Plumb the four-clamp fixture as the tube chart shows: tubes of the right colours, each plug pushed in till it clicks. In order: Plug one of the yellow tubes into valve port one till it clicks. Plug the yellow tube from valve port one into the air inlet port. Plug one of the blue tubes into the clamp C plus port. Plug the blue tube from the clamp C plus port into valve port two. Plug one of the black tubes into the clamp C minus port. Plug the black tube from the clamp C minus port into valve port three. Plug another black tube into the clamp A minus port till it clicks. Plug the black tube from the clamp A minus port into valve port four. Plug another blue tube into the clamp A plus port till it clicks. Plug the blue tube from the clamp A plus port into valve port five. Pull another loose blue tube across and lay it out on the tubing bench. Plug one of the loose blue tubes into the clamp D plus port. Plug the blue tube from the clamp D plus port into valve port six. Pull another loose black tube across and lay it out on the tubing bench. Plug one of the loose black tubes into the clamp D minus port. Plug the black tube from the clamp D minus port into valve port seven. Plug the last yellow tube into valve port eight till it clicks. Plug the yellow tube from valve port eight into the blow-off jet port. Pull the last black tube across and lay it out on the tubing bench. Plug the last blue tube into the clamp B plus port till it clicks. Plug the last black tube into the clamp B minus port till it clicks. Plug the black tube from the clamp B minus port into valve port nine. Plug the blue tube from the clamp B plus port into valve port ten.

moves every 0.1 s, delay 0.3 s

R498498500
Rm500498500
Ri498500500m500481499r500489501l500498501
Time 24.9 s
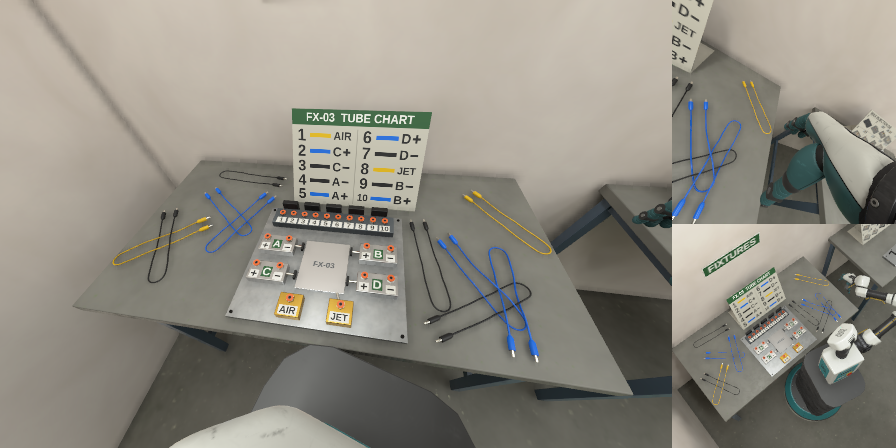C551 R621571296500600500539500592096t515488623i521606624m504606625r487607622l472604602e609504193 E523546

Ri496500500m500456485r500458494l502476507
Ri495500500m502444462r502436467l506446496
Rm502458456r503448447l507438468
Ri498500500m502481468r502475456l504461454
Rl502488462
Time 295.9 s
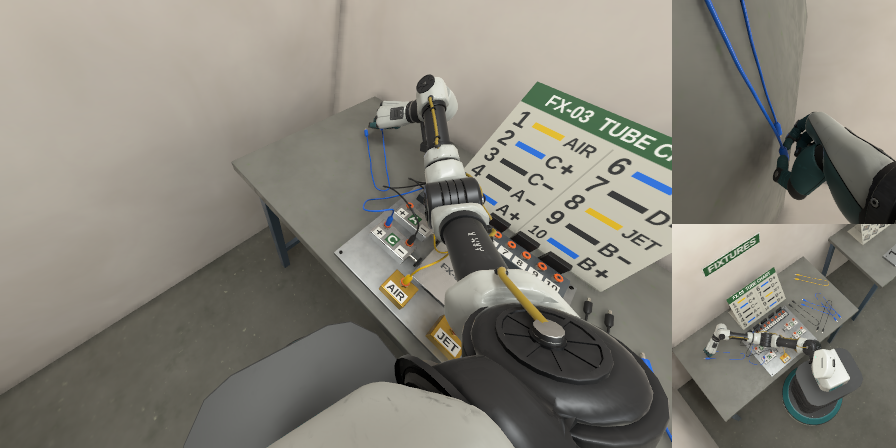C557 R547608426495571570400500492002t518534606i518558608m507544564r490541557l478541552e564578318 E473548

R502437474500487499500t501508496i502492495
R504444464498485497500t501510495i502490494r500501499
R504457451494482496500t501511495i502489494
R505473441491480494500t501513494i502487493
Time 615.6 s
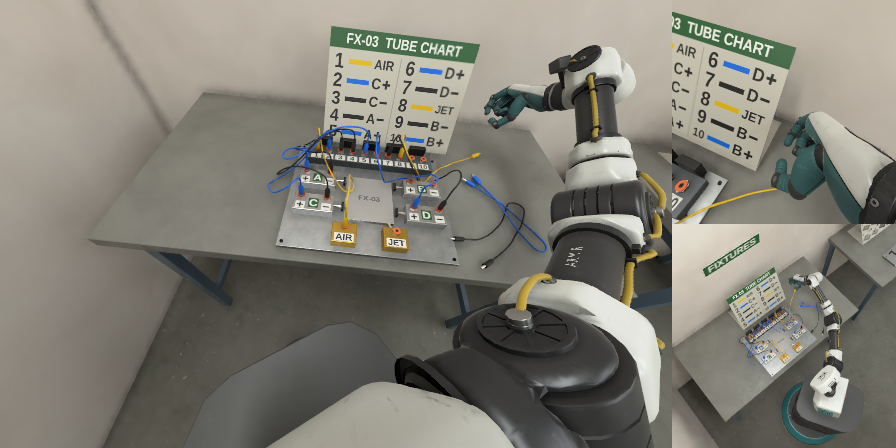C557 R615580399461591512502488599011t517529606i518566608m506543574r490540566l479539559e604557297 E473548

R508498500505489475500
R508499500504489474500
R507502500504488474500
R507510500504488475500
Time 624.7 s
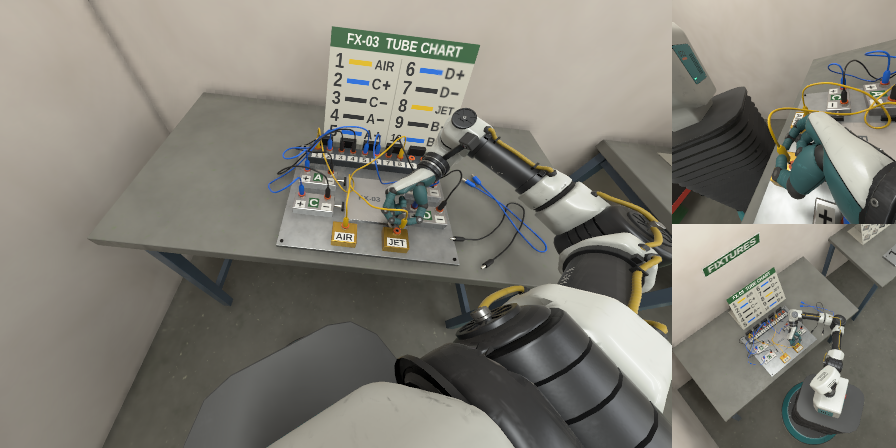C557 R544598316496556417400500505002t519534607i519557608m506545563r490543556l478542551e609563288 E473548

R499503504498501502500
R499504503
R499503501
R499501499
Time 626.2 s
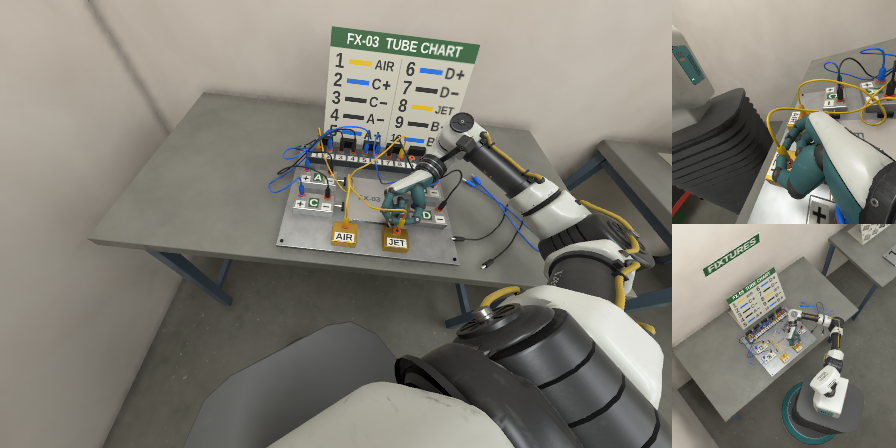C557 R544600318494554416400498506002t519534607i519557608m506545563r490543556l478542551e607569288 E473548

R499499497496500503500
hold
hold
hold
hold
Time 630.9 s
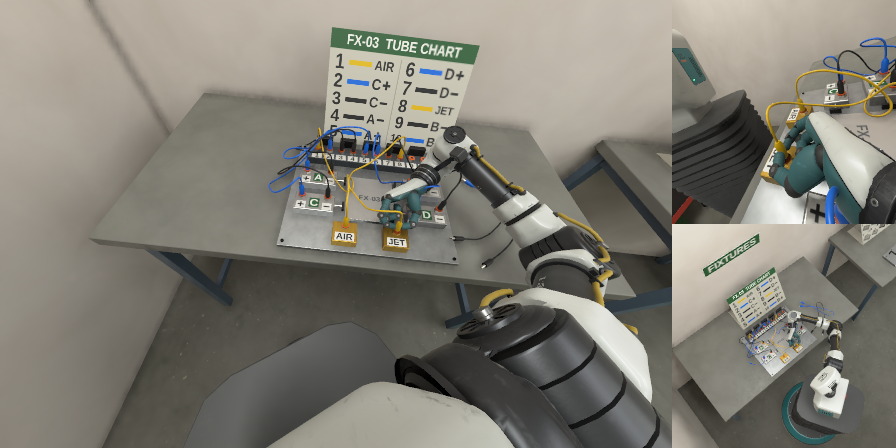C557 R544606318492550414400494506000t525536606i519557607m506545563r490543556l478542551e604577288 E473548

Rt500498500i499502500
R498497498501500500500t500496501i499504500
R498494497505497500500t500497500i499503500
R498491497510493500500
R499489498513491500500
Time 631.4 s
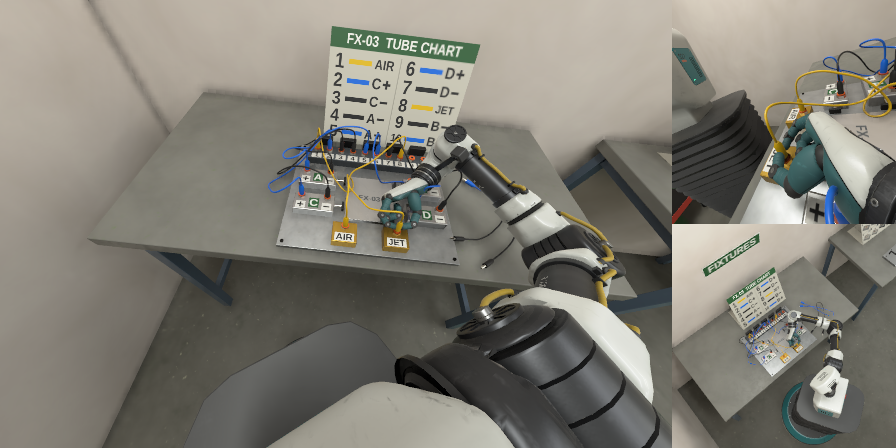C557 R544605317492550414400494506002t525534606i519558608m506545563r490543556l478542551e605576288 E473548

R499490499514490500500
R499490498513491500500
R499490498513491500500t498501500i500501500m500499503r500499502l500499501
R500490498513491500500m500499504l500499502
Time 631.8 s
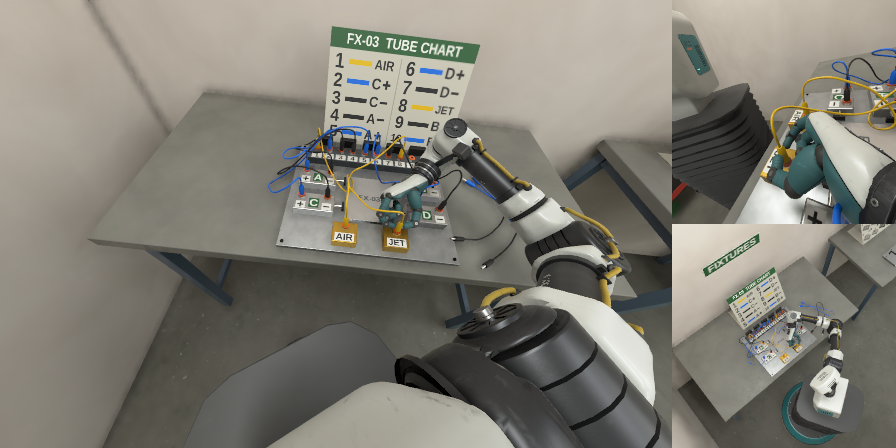C557 R543603317498560420400494497007t525531606i519560608m506545563r490543556l478542551e605574289 E473548

R500490498514490500500t496501500m500500506r500498506l501498505
R499490498514491500500t495500500i499501500m500500506r500499504
R499491497512492500500m500500506l500499503
R500494498508494500500t497500500m500499505r500500502l500500502
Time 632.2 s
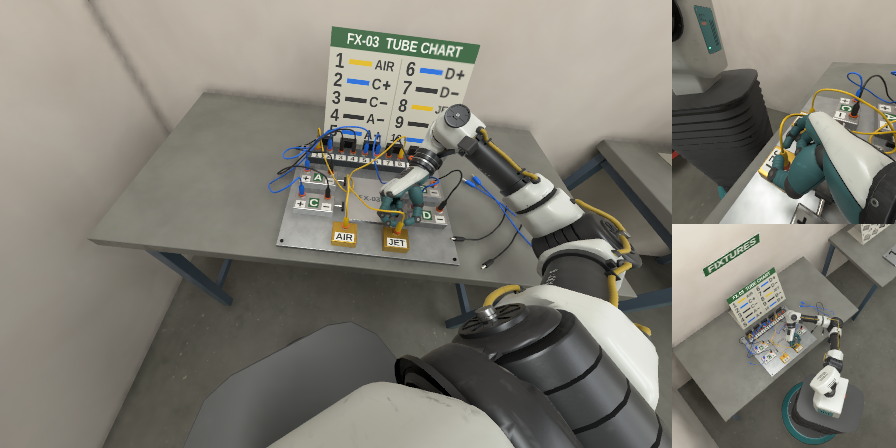C557 R544600317508574433402496483006t523531606i519561608m506544565r490542557l478541552e606570290 E473548

hold
R499498499r500500502l501500502
Rm500500501r500500502
Rr500500502l500500502
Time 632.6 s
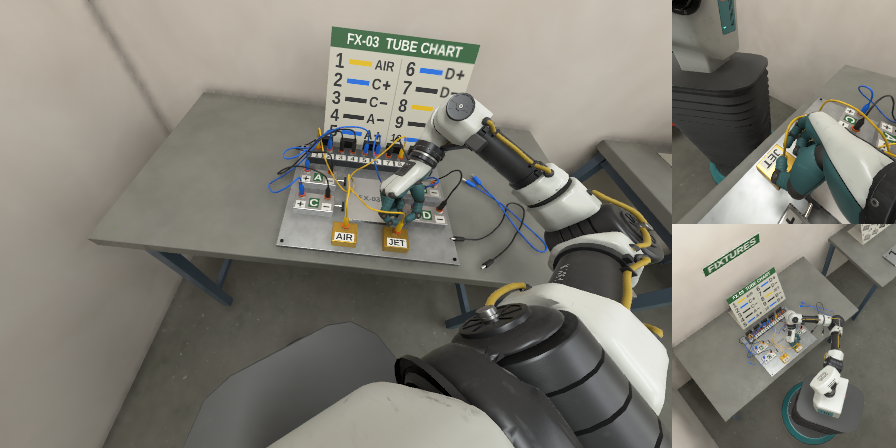C557 R544598318515584448404499471006t518532606i518562608m506544573r490541562l478539557e607565291 E473548

Rt500505500i501495500r500499503l500500502
R499499498
Ri501495500
Ri500495500
Ri500495500
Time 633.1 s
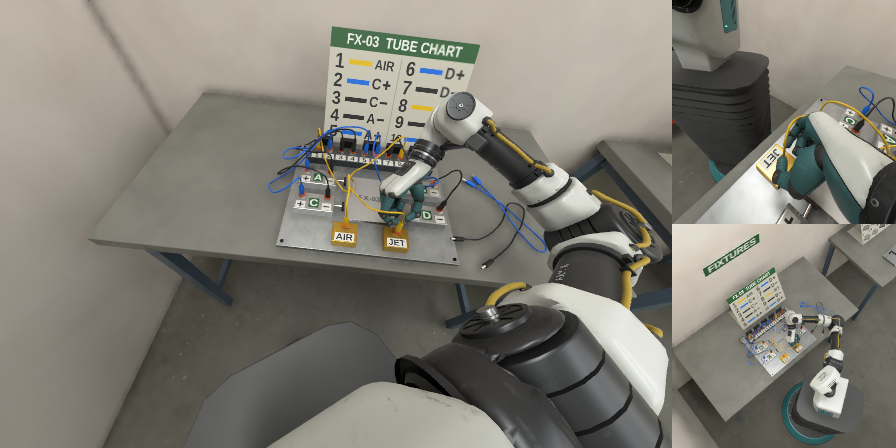C557 R544598318515584448404499471005t518533606i518562608m506543574r490541565l479539559e607565291 E473548

Rt499496500i500495500
R499499499i501495499
Ri501495498
R500500499i501495498
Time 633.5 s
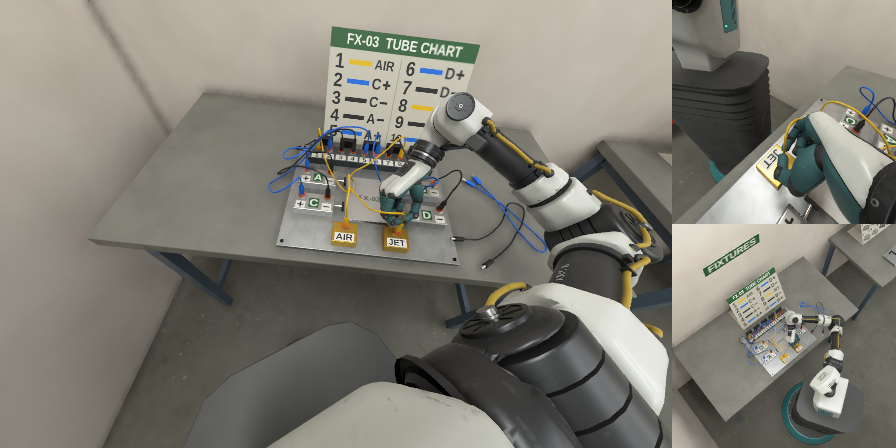C557 R544598317515584448404499471000t518537606i519554608m506543574r490540566l479539560e607565290 E473548

Rt501505499i501496498r500500499l500500499
R501501499t502514494i502489493m500500497r500500497l500500498
R501502499t502519490i503486489l501500497
R500503499t501515493i502487491m500500497r500500497
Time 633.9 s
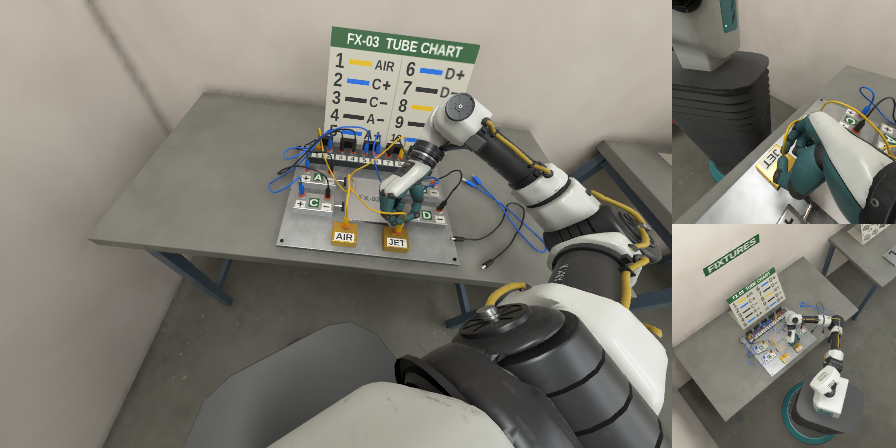C557 R544598318515584448404499471000t517533606i520550607m506543574r490540566l479539560e607565290 E473548

R499504499t501512495i502490494m500500497r500500497l501501497
R499505499t500508497i501493496m500500497
R499506499t500505499i501496498r500501498
R499507498t500504500i500497499m499500500r500501500
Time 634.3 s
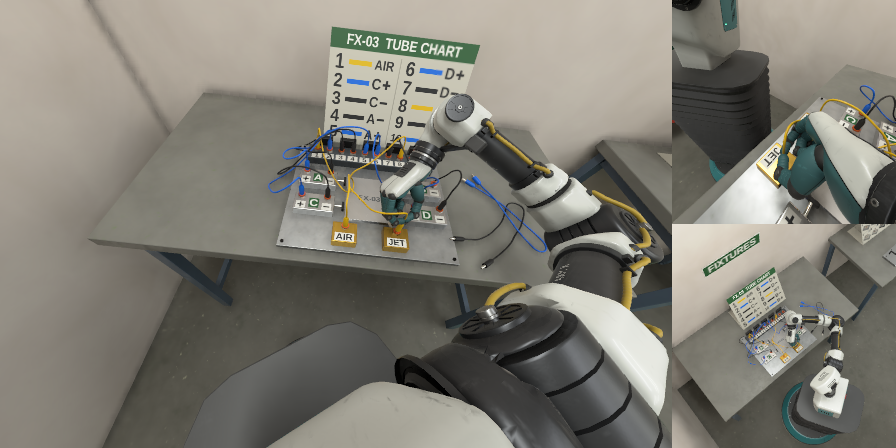C557 R544599318515584448404500471000t518536605i520549606m506544571r490540563l479539557e607566291 E473548

R499506498m500500501l500500501
Rt500504499m500500502r500500501
hold
hold
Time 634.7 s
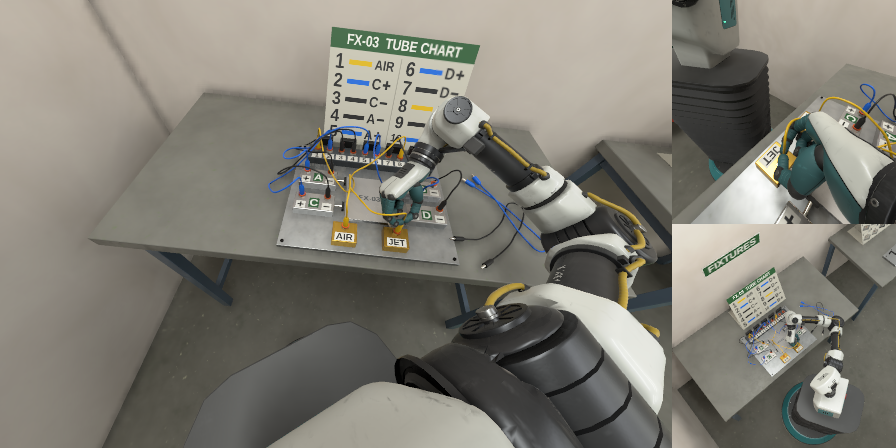C557 R544600318515584448404500471000t518535605i521550607m506544568r490541561l479540555e607567291 E473548

R499500498t500503499i500497499m500500501r500500501l500500501
R499496498t500499501i499504501m500500502r500500502l500500502
R499496498t500495502i498512501
R499496499t500493501i498514500m500500502r499500502l500500502
Rm500500502r499500502
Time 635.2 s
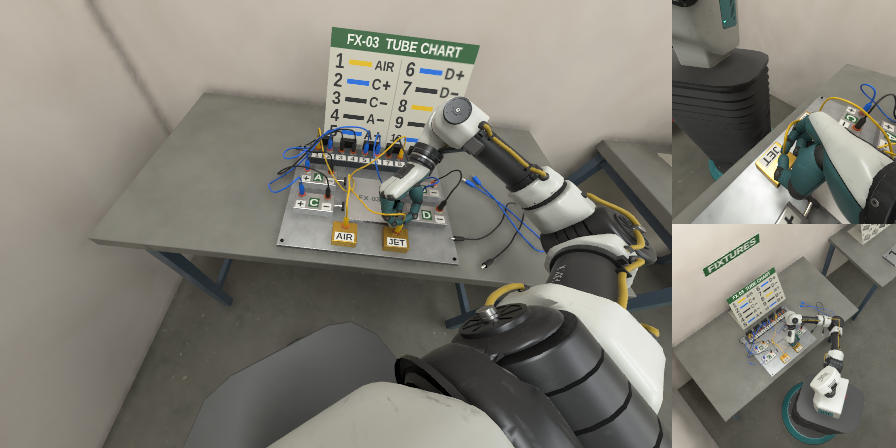C557 R544600318515584448404500471000t517535605i519551607m506543570r491541562l479540556e607566291 E473548

R499496500501501500500m500500502r500500502
R498489505503502501500l500499501
R497480512506503502500i500501501
R500470519510506499500
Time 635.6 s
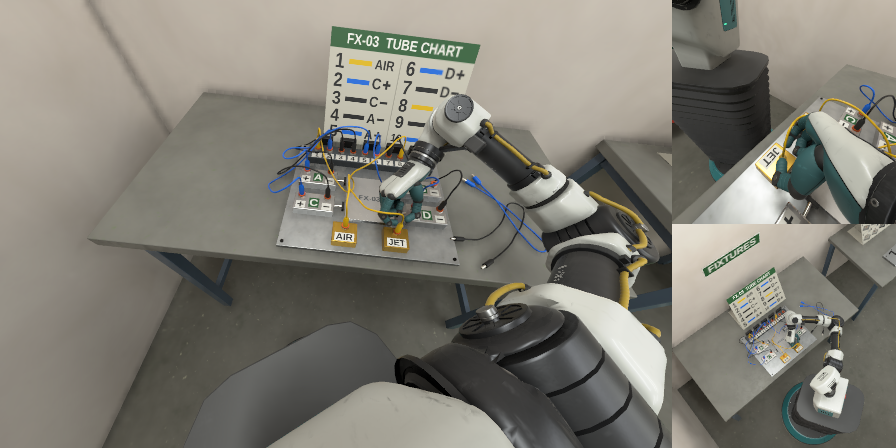C557 R544599318515584448404499471010t517529607i518565607m506543573r490541565l478540559e607565290 E473548

R504465522512508495500i500501500
R507469520511509493500
R507478515508508493500i500499500
R505487508504506495500i500499500
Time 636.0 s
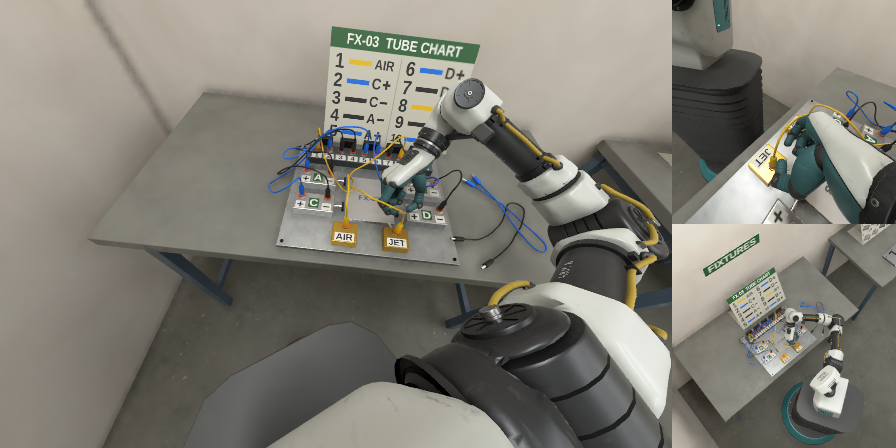C557 R544590324513589456403503477011t517528607i517566608m506543574r490541566l478539560e608559292 E473548

hold
hold
R499499499
hold
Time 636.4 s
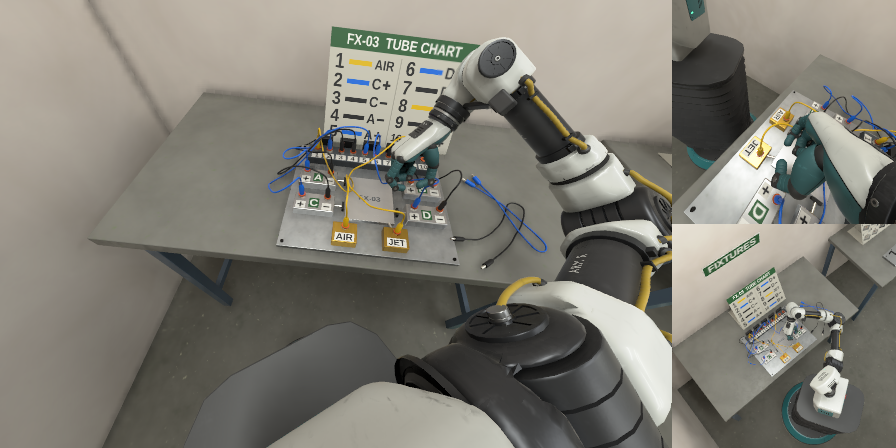C557 R546583330516591463401512488011t517528607i518565608m506543574r490541566l478539560e608556292 E473548

hold
B501501497
B504504487
B509508473
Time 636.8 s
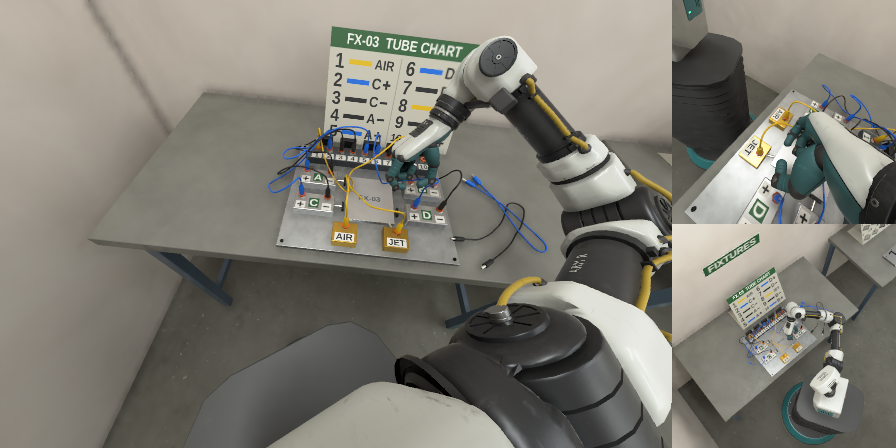C557 R546583330516591463401512488011t517528607i518565608m506543574r490541566l478539560e608557293 E473548

B514512459
B518516448
B522518439
B524520432
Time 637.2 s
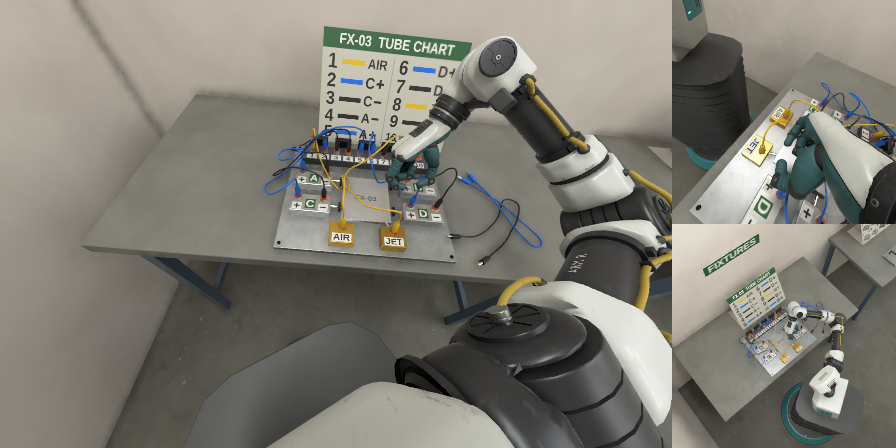C557 R546583330516591463401512488011t517528607i518565608m506543574r490541566l478539560e607557291 E473548

B525521428
B526521427
B526520428
B523519433
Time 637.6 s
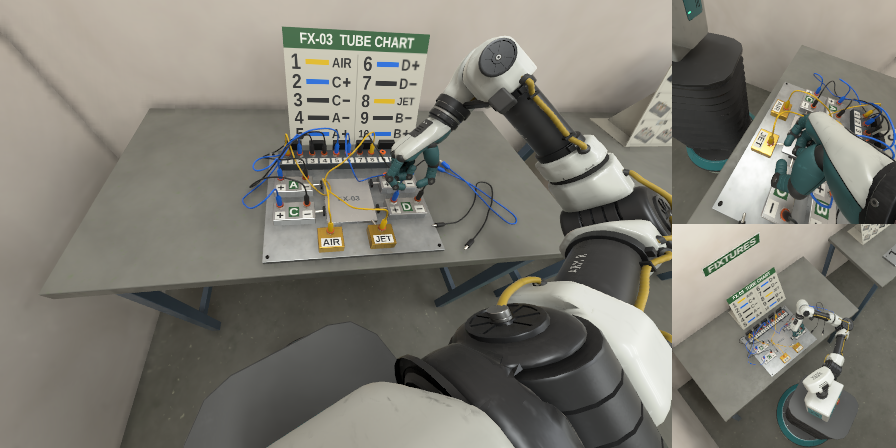C557 R546583330516591463401512488011t517528607i518565608m506543574r490541566l478539560e608557293 E473548

B520517442
B517514452
B512510464
B507507477
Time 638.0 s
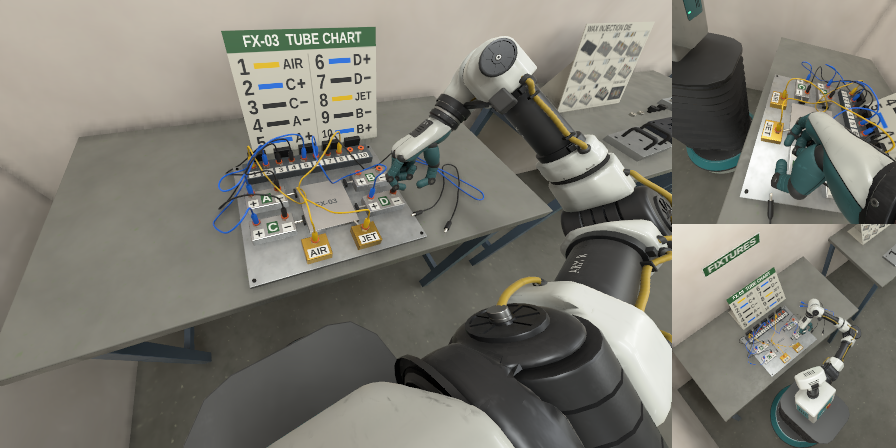C557 R547583330516591463401512488011t517528607i518565608m506543574r490541566l478539560e609557291 E473548

hold
hold
hold
hold
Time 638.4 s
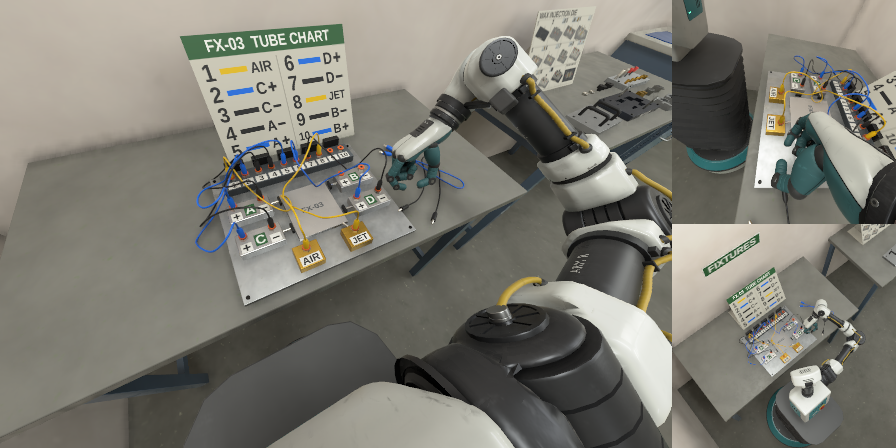C557 R547583330516591463401512488011t517528607i518565608m506543574r490541566l478539560e609556292 E473548

hold
R503494506503504497500
R508489514505509494500
R514488524507515491500
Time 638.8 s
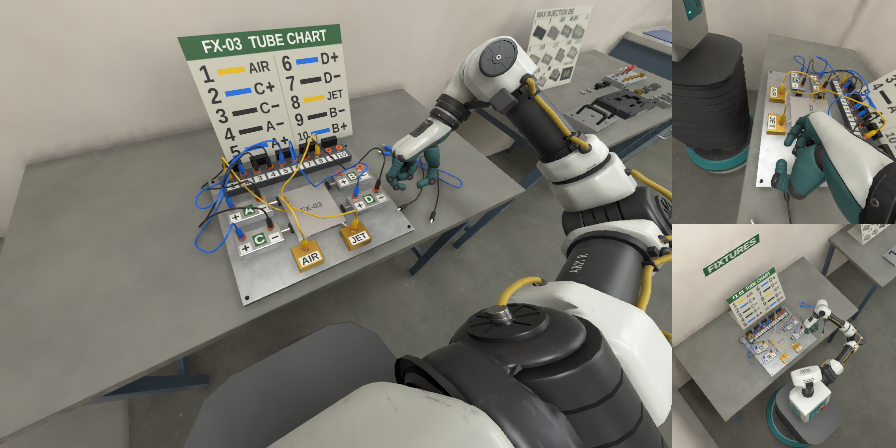C557 R546583330516591463401512488011t517528607i518565608m506543574r490541566l478539560e608557293 E473548

R517490530509520489500
R520493534510523489500
R522495536510525490500
R523497538511526491500
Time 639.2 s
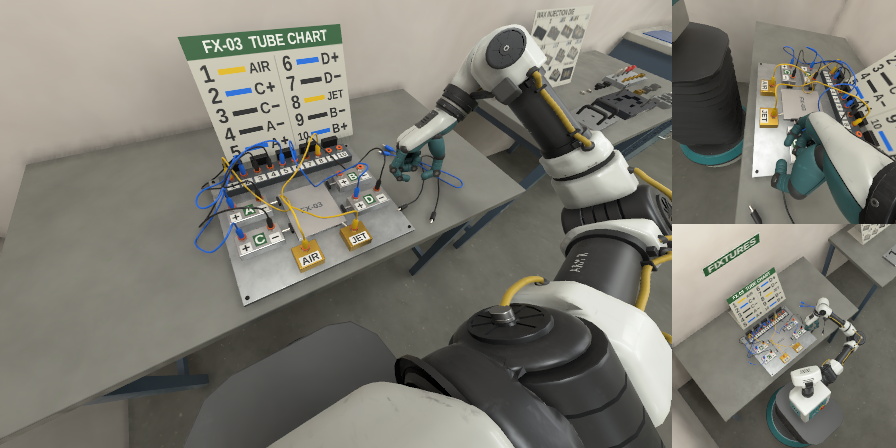C557 R551580338519592467402521504011t517528607i518565608m506543574r490541566l478539560e607557294 E473548

R523497538511527492500
R523497539512527494500
R523498539512526496500
R524498539513526497500
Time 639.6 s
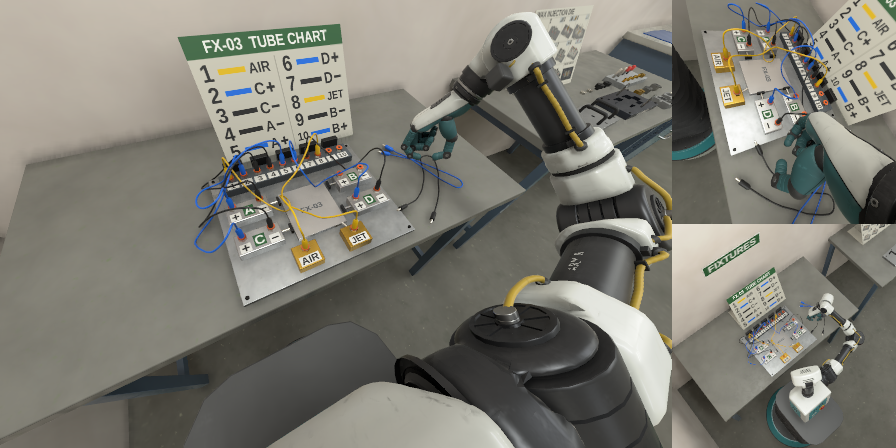C557 R559579351521594472412530536011t517528607i518565608m506543574r490541566l478539560e606558294 E473548

R525498539514527498500
R525498540514527499500
R524501539514526500500
R523507540513526502500
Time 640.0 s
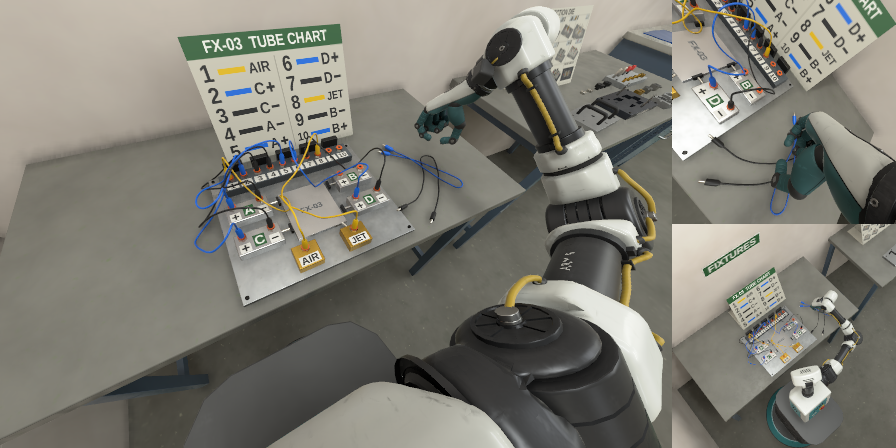C557 R568579368517596479434527570011t517528607i518565608m506543574r490541566l478539560e605561296 E473548

R523514538513527503500
R521528535511527504500
R519540530508526504500
R514546523505522504500
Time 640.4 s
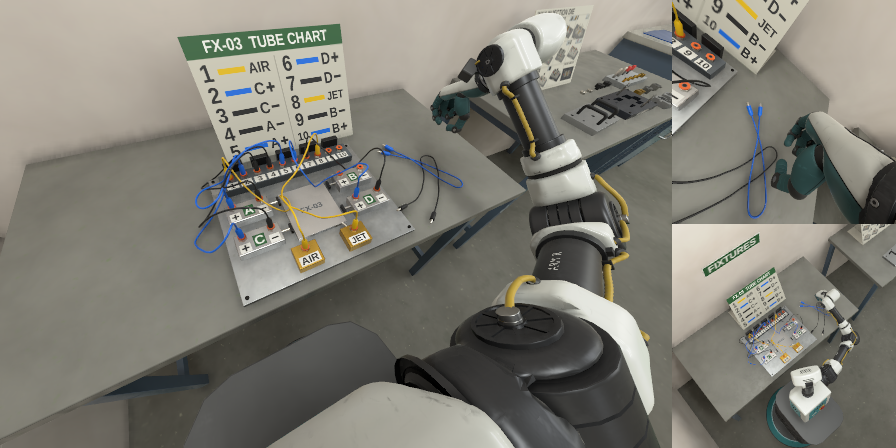C557 R578580385511599492465511593011t517528607i518565608m506543574r490541566l478539560e601566298 E473548

R508543515503517503500
R503535507501511502500
R501526502500505501500
R500515500499502501500
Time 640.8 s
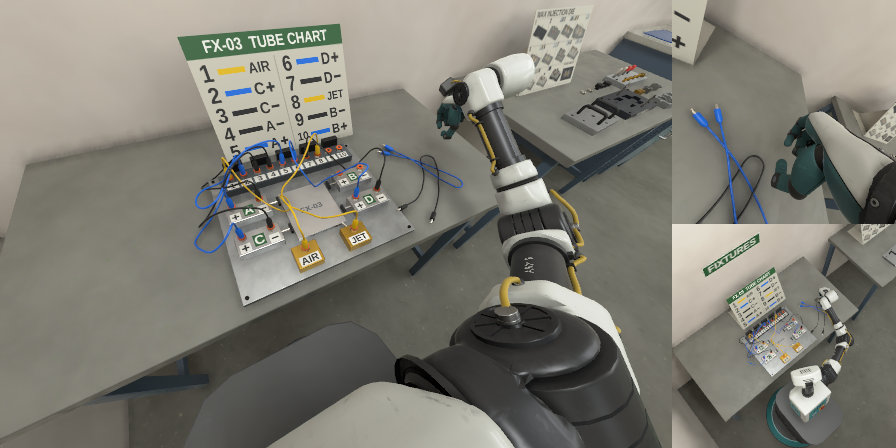C557 R586595398503600500500500600011t517528607i518565608m506543574r490541566l478539560e595577299 E473548

R500507499
R499501499
hold
hold
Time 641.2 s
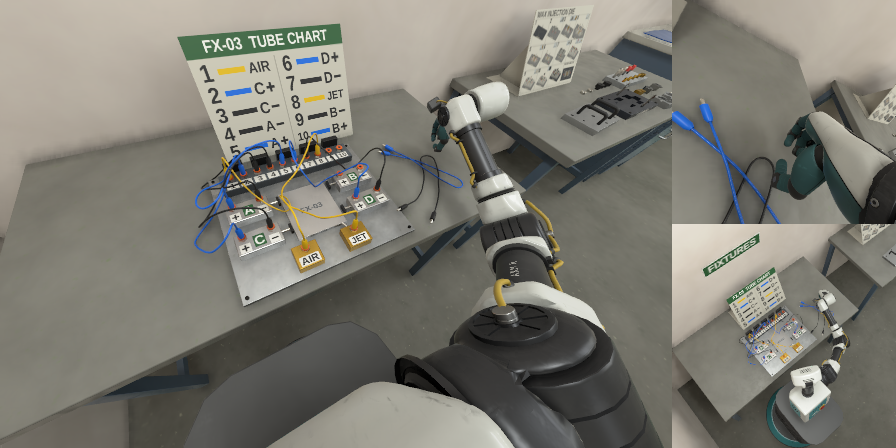C557 R587607400500600500510500599011t517528607i518565608m506543574r490541566l478539560e591583299 E473548

hold
R499505498500503500500t500502499i500498499
R499512497500507500500t501507497i501493497m500500498r500500498l501500498
R499516497500509500500t500503499i500497499m499500500r500499500l501500500
R500514497501508500500t501508497i501493497m500500498r500500498l501500498
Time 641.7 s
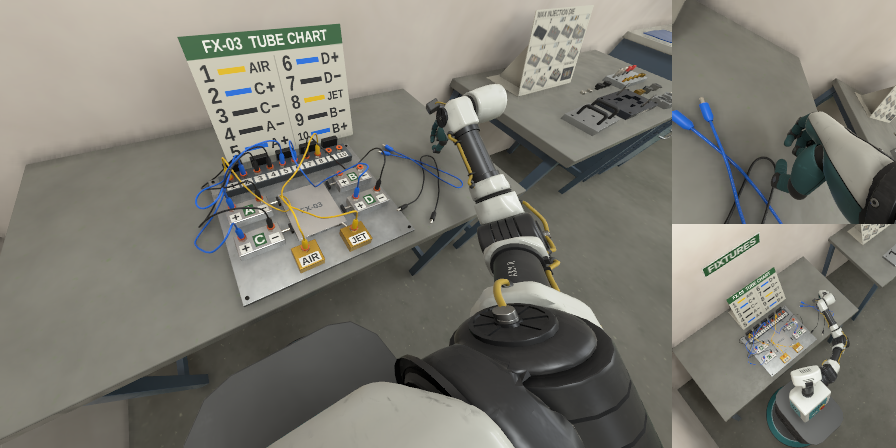C557 R587608401500600500511500599011t517528607i518565608m506543574r490541566l478539560e590584299 E473548

R500512497t500498502i500503502m500500502r500500501l500500501
R500510497500502500500
R500507498i499504502
R499505499t500503501i500496501
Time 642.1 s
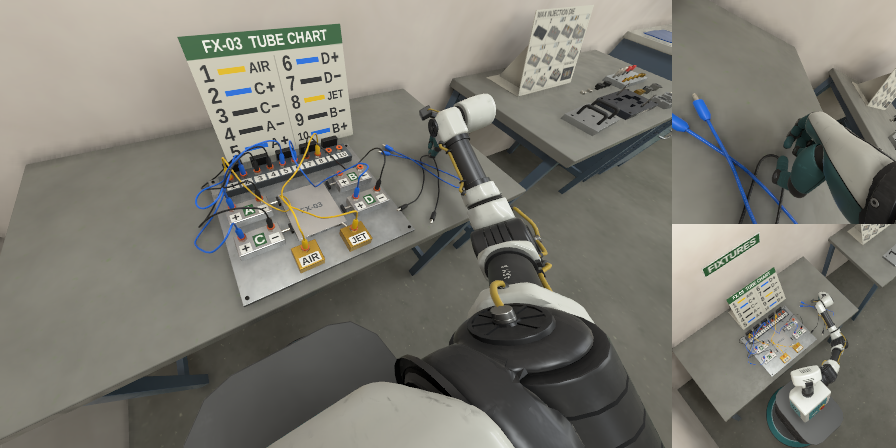C557 R587614400500600500521500598004t518533605i518561606m506543573r490540565l479539559e589587298 E473548

R499503499t500505500i500495500
Ri501495500
Ri501495500
Ri501495500
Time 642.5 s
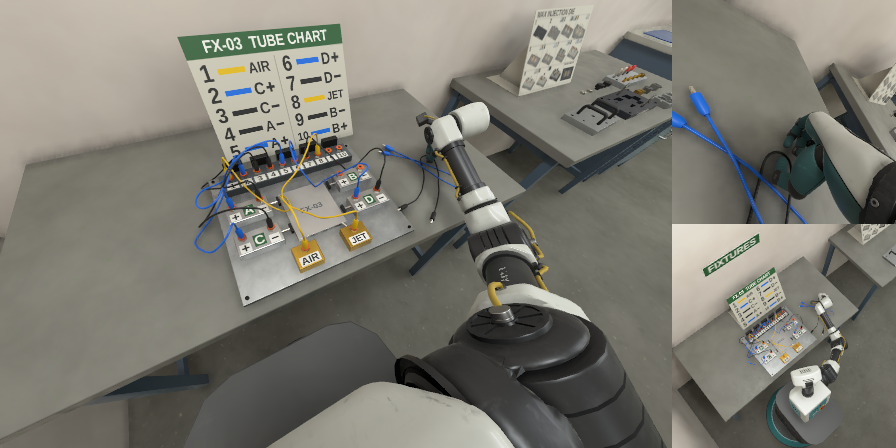C557 R587618400500600500523501597004t518533607i518561608m506543575r490540566l479539559e588589297 E473548

Rt500501500i500495500
Rt500496500i500496500
Ri500496500
Ri501496500
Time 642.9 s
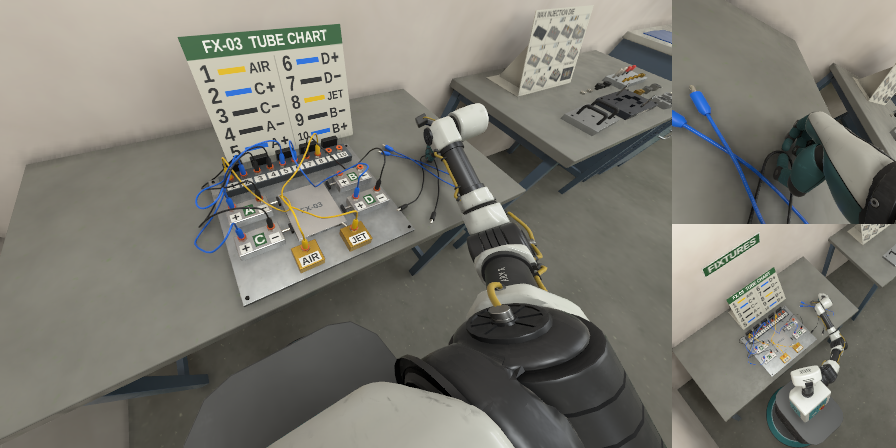C557 R587618400500600500523500597000t518536607i519556608m506543575r490540566l479539559e588589297 E473548

Ri501496500
Ri501496499
R500497498t500509496i501493496m500500498r500500499l500500499
R500494498t502518491i503487490m500500497r500500497l500500497
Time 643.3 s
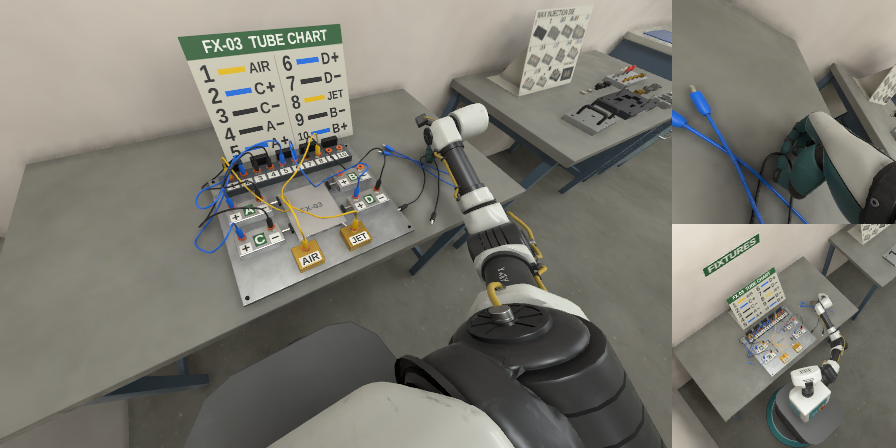C557 R587618400500600500523500597000t518533607i520551607m506543575r490540566l479539559e588589297 E473548

R499489499t503525485i504482484m500500497l501500497
R499485499i504481484m500500497r500500497
R499482499m500500497r500500497l501501498
R500482498t503522485m500500497l500500498
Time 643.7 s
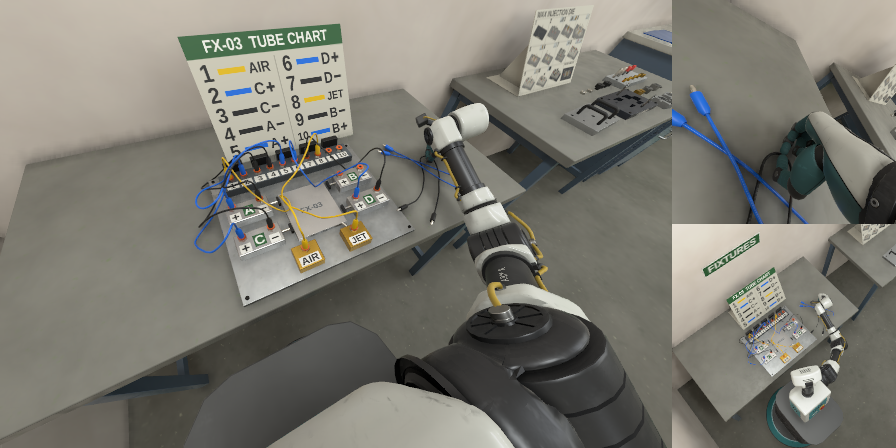C557 R587618400500600499523501597000t518535606i520549607m506543573r490540565l479539558e588589297 E473548

R500487499t503523485i505481484m500500497r500500497l500500498
Rm500500497r500500497l500500498
Rm500500497l500501498
Ri505480483m500500497r499501497l500501498
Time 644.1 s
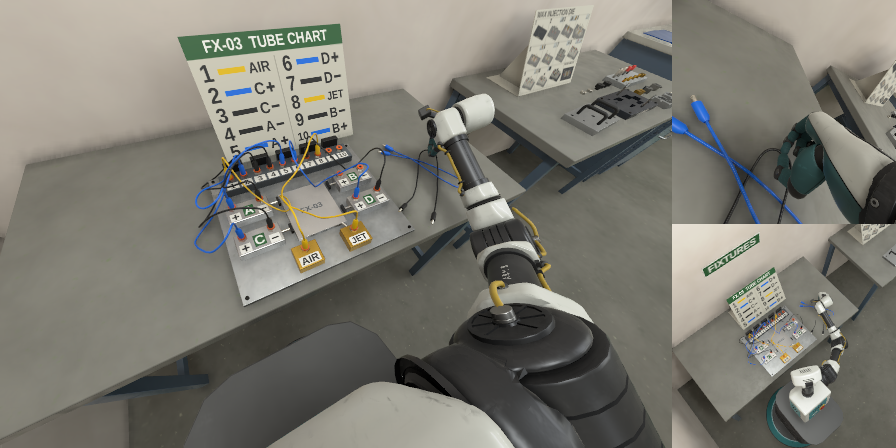C557 R587612400500600500523500597000t518537606i520549607m506543569r491540561l479540555e589587298 E473548

Rm500500497l500501498
R500491500502500499500m500501498
R500481503504500499500m500501498r500501499l500501499
R502466507506500499500r500502499
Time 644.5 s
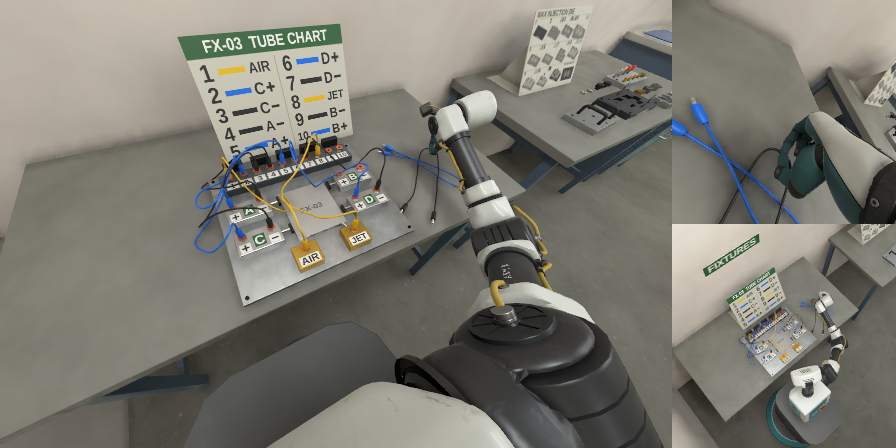C557 R587611400500600499523501597000t518537606i520549607m507544566r490541558l479540553e588586299 E473548

R503453510509500499500m500501499
R505443512512499498500
R505439513514499499500
R505437513516500500500
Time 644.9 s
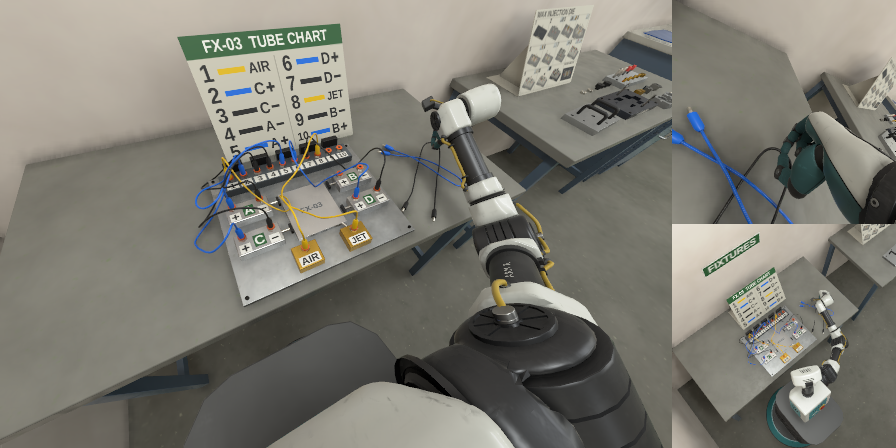C557 R587605402501600504523496597000t518537606i520549607m507545563r490542556l478541551e589585300 E473548

R504437512517500501500
R502437511517501502500
R500436510517503505500
R497436509518504510500
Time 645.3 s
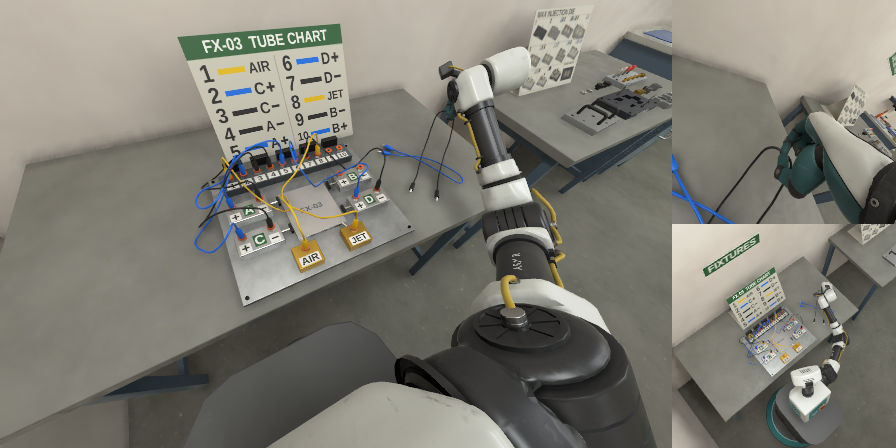C557 R590578409502597526522475594000t518537606i520549607m507545563r490543556l478542551e591576303 E473548

R495437509519505514500
R492440509518506518500
R488445510516506521500
R486455511514505522500
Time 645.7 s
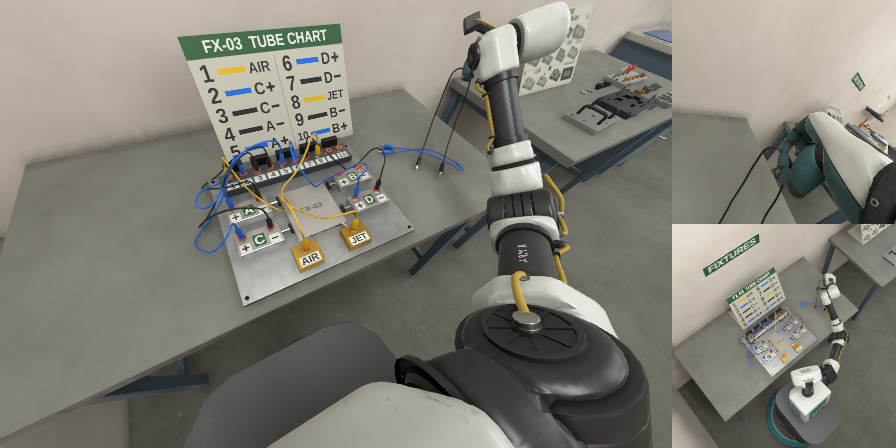C557 R590556414496589545527457586000t518537606i520549607m507545563r490543556l478542551e589572307 E473548

R486469511510505521500
R488481510507504517500
R490489507504503513500
R494493503502501508500
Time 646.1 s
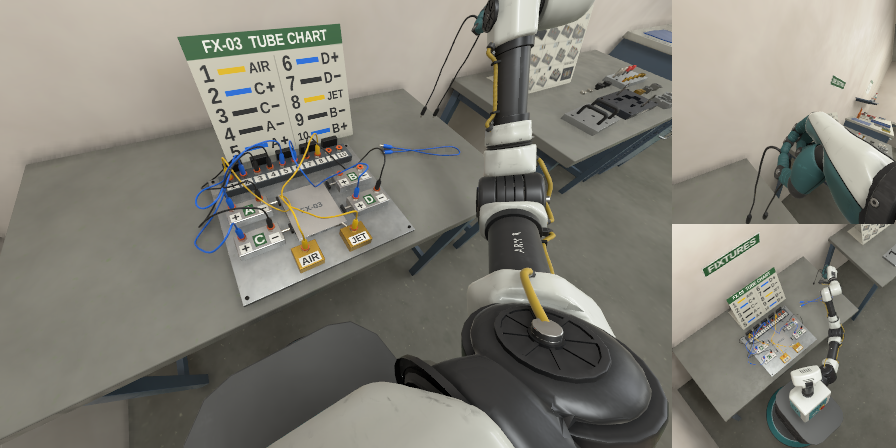C557 R584532420476571566550450571000t518537606i520549607m507545563r490543556l478542551e580568315 E473548

hold
R499497499
hold
hold
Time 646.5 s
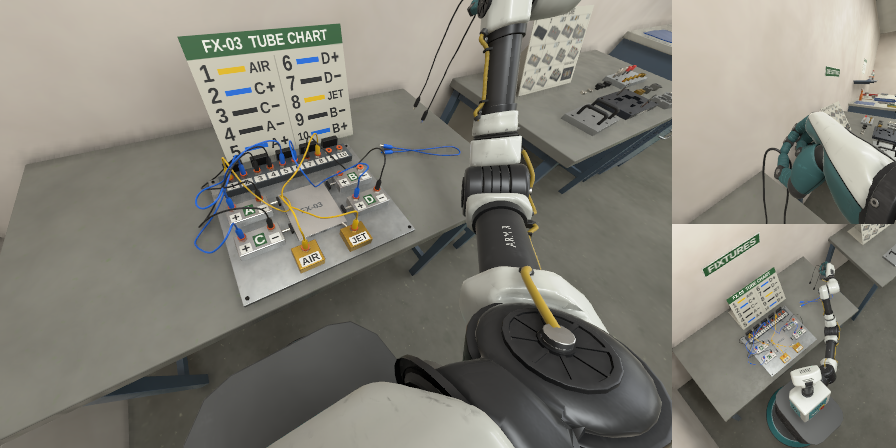C557 R581528423467563570560456567000t518537606i520549607m507545563r490543556l478542551e576567317 E473548

hold
hold
hold
hold
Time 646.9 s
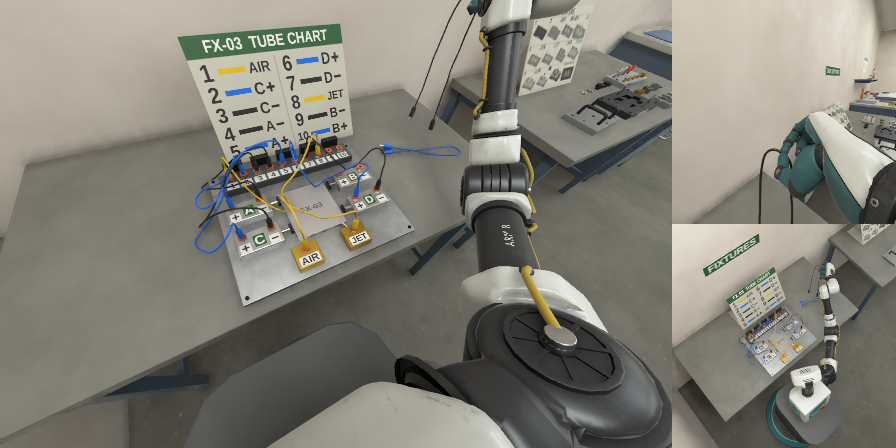C557 R581528424467563570559456567000t518537606i520549607m507545563r490543556l478542551e576567317 E473548

hold
hold
hold
hold
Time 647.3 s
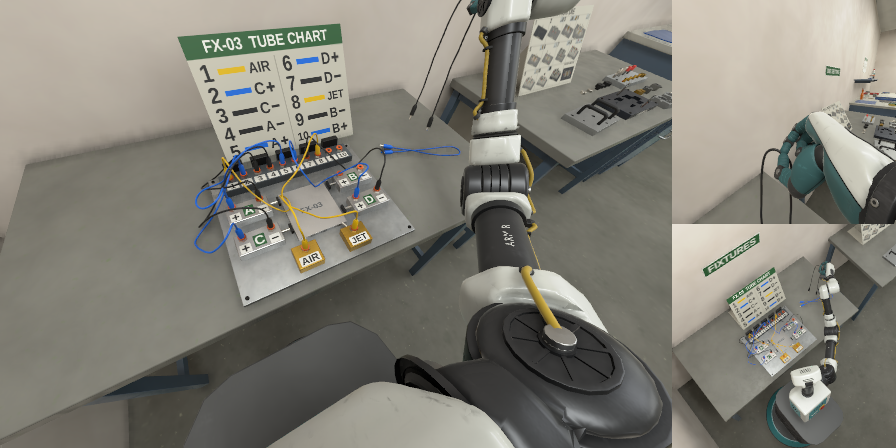C557 R581528424467563570559456567000t518537606i520549607m507545563r490543556l478542551e576567317 E473548

hold
hold
hold
hold
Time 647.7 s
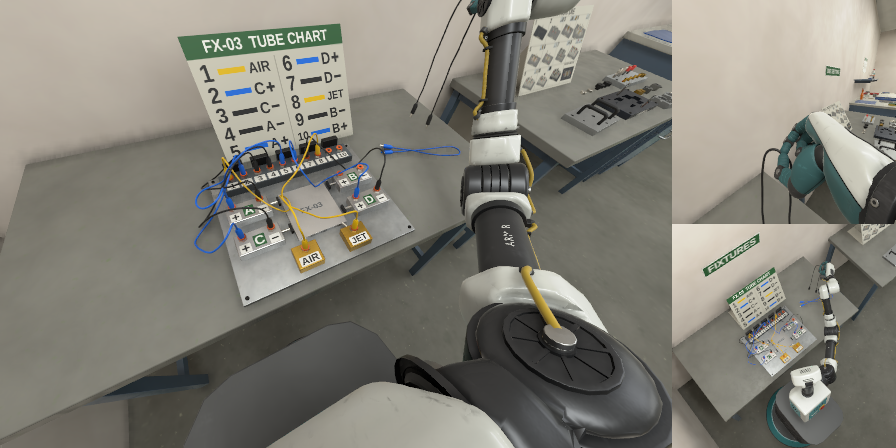C557 R581528424467563570559456567000t518537606i520549607m507545563r490543556l478542551e576567317 E473548

hold
hold
hold
hold
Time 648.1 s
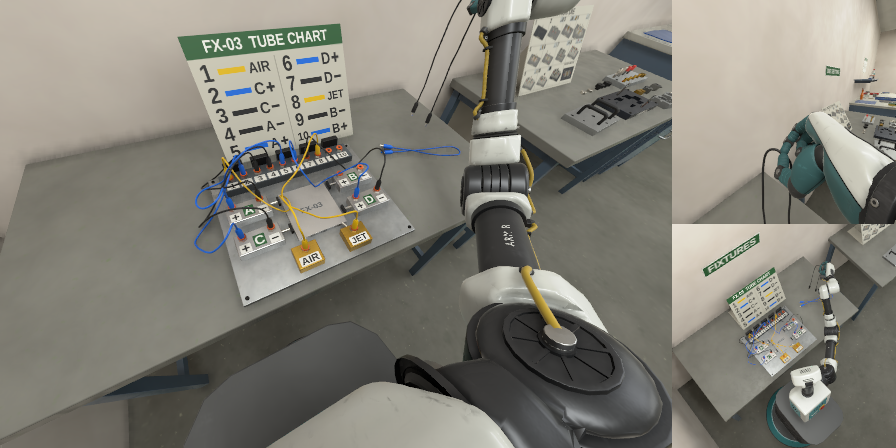C557 R581528424467563570559456567000t518537606i520549607m507545563r490543556l478542551e576567317 E473548

hold
hold
hold
hold
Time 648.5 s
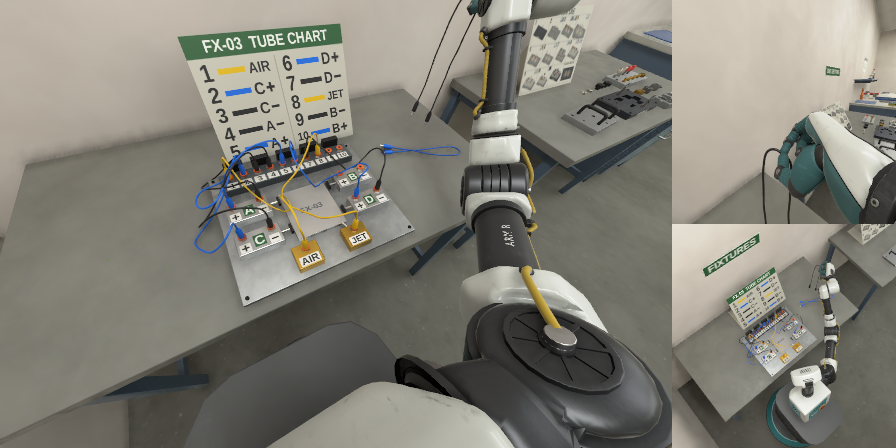C557 R581528424467563570559456567000t518537606i520549607m507545563r490543556l478542551e576567317 E473548

hold
hold
hold
hold
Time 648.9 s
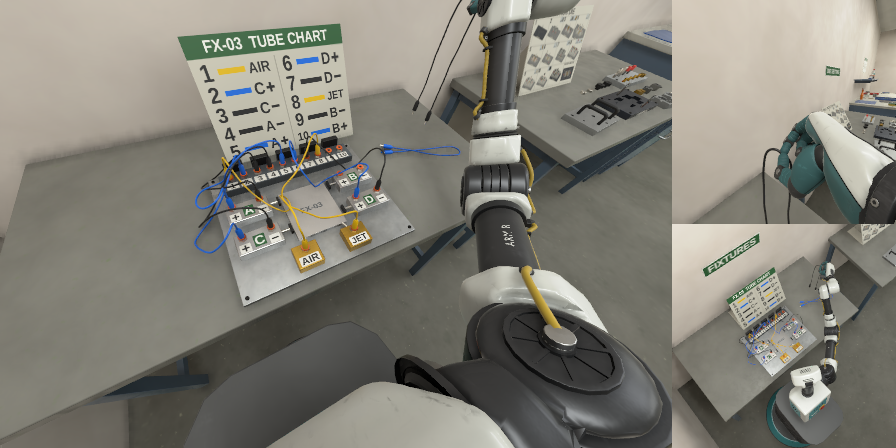C557 R581528424467563570559456567000t518537606i520549607m507545563r490543556l478542551e576567317 E473548

hold
hold
hold
hold
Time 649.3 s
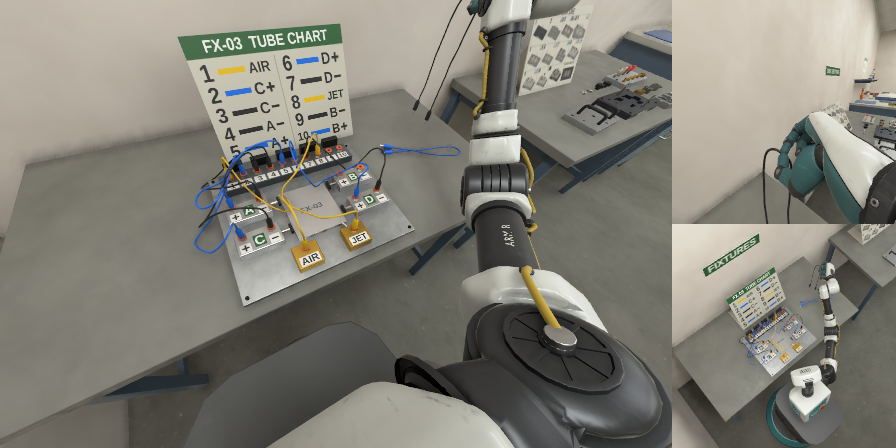C557 R581528424467563570559456567000t518537606i520549607m507545563r490543556l478542551e576567317 E473548

hold
hold
hold
hold
